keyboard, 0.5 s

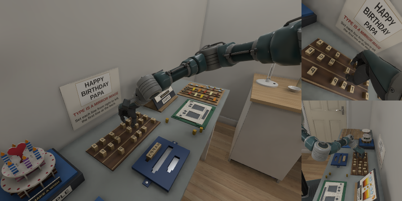R -97 411 520, 0 100 0, -81 0 58, 21, tips 15 21 124, 15 72 125, 6 43 74, -10 41 66, -21 39 60. Base. Camera 1284, 0 49 87, 100 -1 0

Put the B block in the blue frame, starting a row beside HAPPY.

> a29 f18 w41 e1
